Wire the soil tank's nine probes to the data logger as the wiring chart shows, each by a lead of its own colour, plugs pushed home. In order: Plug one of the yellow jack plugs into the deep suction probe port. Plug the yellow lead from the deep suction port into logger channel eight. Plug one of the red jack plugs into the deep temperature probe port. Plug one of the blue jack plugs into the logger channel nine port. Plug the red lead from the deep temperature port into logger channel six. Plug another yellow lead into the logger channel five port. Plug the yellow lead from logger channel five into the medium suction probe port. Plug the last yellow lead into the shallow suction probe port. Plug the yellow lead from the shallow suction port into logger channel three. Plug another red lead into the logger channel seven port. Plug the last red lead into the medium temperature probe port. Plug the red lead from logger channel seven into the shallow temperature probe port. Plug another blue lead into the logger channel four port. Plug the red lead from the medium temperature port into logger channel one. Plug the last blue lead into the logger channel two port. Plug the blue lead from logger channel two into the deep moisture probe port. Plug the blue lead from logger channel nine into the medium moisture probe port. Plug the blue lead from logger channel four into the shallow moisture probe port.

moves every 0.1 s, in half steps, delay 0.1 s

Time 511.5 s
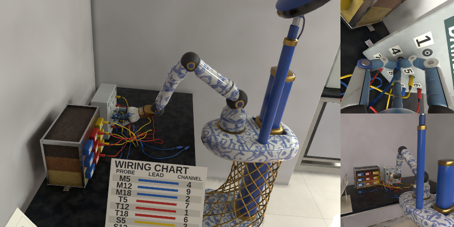C530 R438722605406533505487453587009t500490631i513507633m489506632e534627595

R494502500t500513490i477487481m520488482
R486504500t500514489i476487479m521488481
R480504500
R476506500i477487480
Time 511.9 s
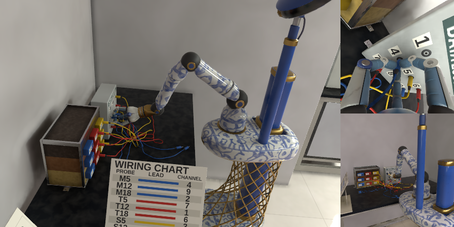C530 R438722605406533505488453587008t500490631i513507632m489506631e533628595

R472506500
R468504500
R466504500
R464504500
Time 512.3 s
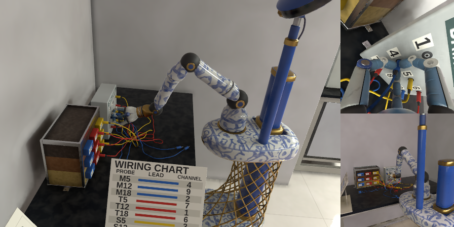C530 R436722606406533505488453587009t500489630i512506631m488505631e533628595

R466504500i478488484m522490483
hold
R482506500t500509494i485492492m517493489
R492506500t500499499i497499500m505500497
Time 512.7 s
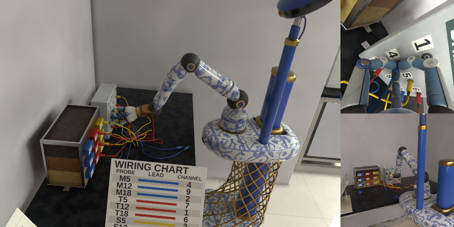C530 R435722606406533505488453587009t500489630i511505628m487504631e532629595

R500506500t500492502i506504504m496505501
R504506500t500491503i508505505m495506502
Rt500492502i508506504m495507502
Rt500497501i505503502m497503501
